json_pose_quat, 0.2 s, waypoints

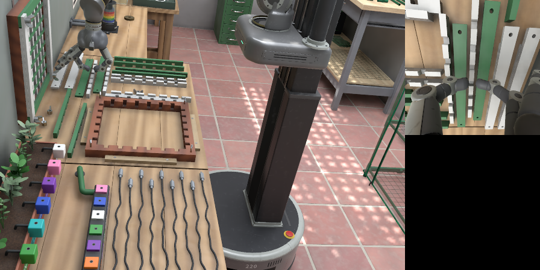R 689 -157 823, 3 0 -100, 100 0 3, 13, tips 0 -19 158, 30 125 157, 0 17 160, -30 125 157. Base. Camera 512 1468 1600, -16 -83 -54, -99 10 13
{"arm": {"position": [0.689, -0.157, 0.823], "rotation": [0.011, 0.707, 0.707, 0.011], "gripper": 0.013, "thumb": [0.000, -0.019, 0.158], "index": [0.030, 0.125, 0.157], "middle": [0.000, 0.017, 0.160], "ring": [-0.030, 0.125, 0.157]}, "base": [0.000, 0.000, 0.000]}

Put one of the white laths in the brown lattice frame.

{"arm": {"rotation": [0.011, 0.706, 0.708, 0.011], "index": [0.030, 0.124, 0.157], "middle": [0.000, 0.016, 0.160], "ring": [-0.030, 0.124, 0.158]}}
